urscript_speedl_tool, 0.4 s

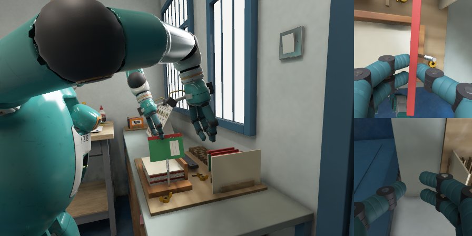R 79 128 526, 26 96 6, -29 1 96, 15, tips 0 -17 145, 12 16 147, -12 16 147. L -71 182 759, 36 92 -17, 28 -28 -92, 2, tips 0 10 144, 12 -10 146, -12 -10 146. Base. Camera 392, -1 15 99, 100 4 0

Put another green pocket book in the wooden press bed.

speedl(in_tool([0.000, 0.000, 0.000, 0.00, 0.00, 0.00]), a=5) # right
rq_move(223) # right
set_thumb([0.000, 0.000, 0.000]) # right
set_index([0.000, 0.000, 0.000]) # right
set_middle([0.000, 0.000, 0.000]) # right
speedl(in_tool([-0.058, 0.000, 0.040, -0.05, -0.02, -0.02]), a=5) # left
rq_move(255) # left
set_thumb([0.000, 0.000, 0.000]) # left
set_index([0.000, 0.000, 0.000]) # left
set_middle([0.000, 0.000, 0.000]) # left
set_base([0.000, 0.000, 0.000])
